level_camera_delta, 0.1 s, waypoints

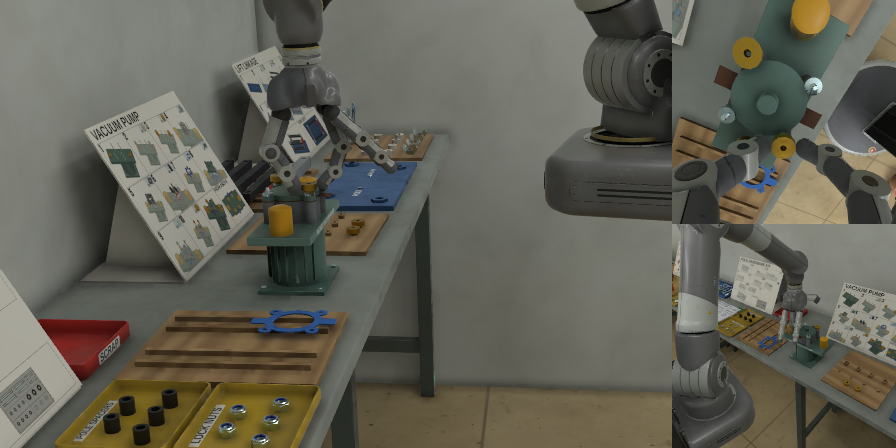R -62 355 1528, 0 100 0, 98 0 21, 24, tips 0 -25 176, 30 124 157, 0 22 178, -30 125 157. Base. Camera 541, -2 27 96, 100 6 0

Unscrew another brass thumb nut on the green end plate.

R501500499500537500497t500500500i500500500m500497500r500500501 B500500500
